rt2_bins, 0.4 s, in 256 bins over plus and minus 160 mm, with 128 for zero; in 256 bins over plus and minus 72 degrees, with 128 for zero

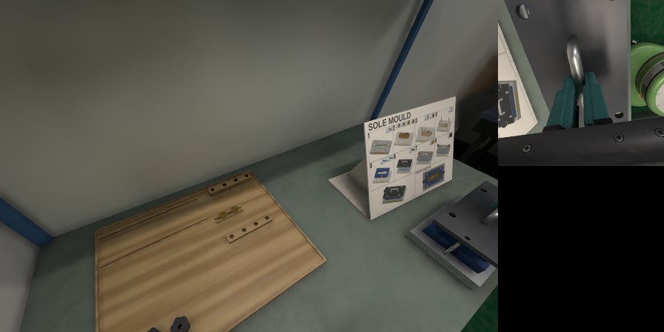R 395 -519 152, 0 0 -100, -99 11 0, 12. Base. Head -35 42. Camera 511 147 540, 61 -42 -67, -57 -82 0

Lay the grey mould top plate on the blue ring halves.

0 129 129 116 127 129 128 255 128 128 128 128 128
